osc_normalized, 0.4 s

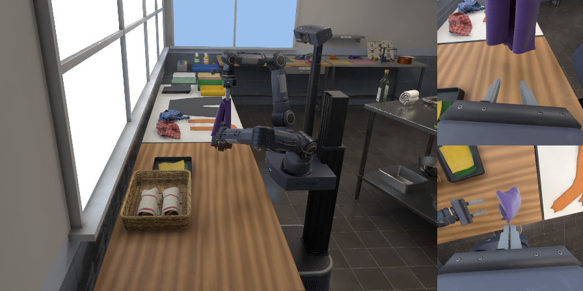R 400 -170 354, 0 0 -100, -16 -99 0, 2. L 445 -36 110, -2 -78 -62, -99 12 -12, 43. Base. Camera 616 1813 905, -8 -92 -39, -100 8 2

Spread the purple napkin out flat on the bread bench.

[0.000, 0.001, -0.045, 0.000, 0.000, -0.007, 0.92, -0.088, -0.013, -0.016, -0.177, 0.066, 0.158, 0.22, 0.000, 0.000, 0.000]
